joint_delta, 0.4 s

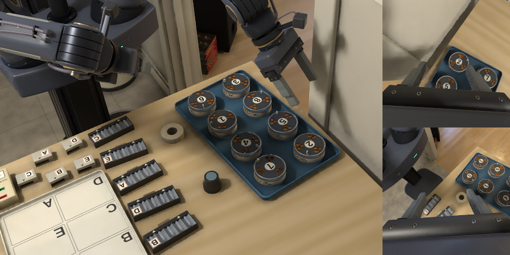R joints 12 56 49 53 -15 102 -95, 519 -73 1054, -45 51 -73, 79 61 -5, 81. L joints -20 56 -31 63 -15 34 33, 733 226 949, 55 20 -81, 34 -94 0, 81. Torso joints 497. Camera 1355 -428 1749, -61 36 -71, 59 80 -11

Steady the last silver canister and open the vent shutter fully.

done
